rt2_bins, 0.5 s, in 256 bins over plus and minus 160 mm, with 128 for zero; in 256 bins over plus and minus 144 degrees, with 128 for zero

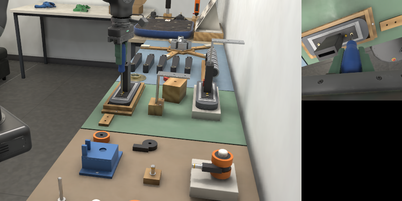R 539 -105 937, 0 0 -100, -93 -37 0, 27. Base. Camera -200 -957 1267, 67 63 -40, 70 -72 3

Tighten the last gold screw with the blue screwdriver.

0 129 128 128 128 128 84 255 128 128 128
